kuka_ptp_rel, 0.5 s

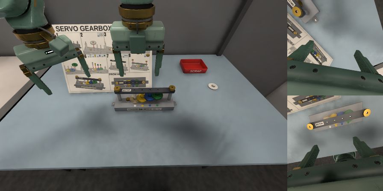R joints 137 18 -97 95 -96 109 -132, 479 -34 219, 0 0 -100, -12 -99 0, 92. L joints 132 42 -100 105 148 -114 -45, 509 189 181, 0 1 -100, -58 82 1, 110. Torso joints 184. Base. Head -8 49. Camera 216 -11 413, 65 -9 -75, -14 -99 0

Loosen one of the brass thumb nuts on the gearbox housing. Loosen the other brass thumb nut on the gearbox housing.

R: PTP_REL {A1 -2.01, A2 2.68, A3 0.54, A4 1.69, A5 -2.38, A6 0.97, A7 53.30}
R: GRIP(40.0)
